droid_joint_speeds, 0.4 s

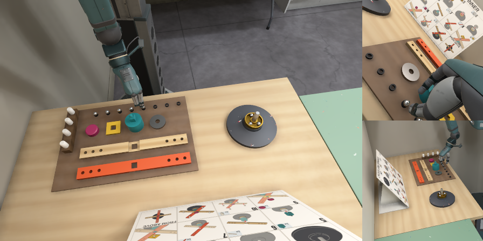R joints -27 64 133 -55 0, 376 180 60, 0 0 -100, 89 45 0, 13, tips 15 27 125, 15 66 126, 7 44 74. Torso joints 820. Base. Camera 774 392 605, -51 -9 -86, -9 99 -5

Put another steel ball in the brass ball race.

[0.01, 0.00, 0.00, 0.00, -0.01, 0.86, 0.000, 0.000, 0.000, 0.000, 0.000, 0.000, 0.000, 0.000, 0.000, 0.000, 0.000, 0.000, 0.000]
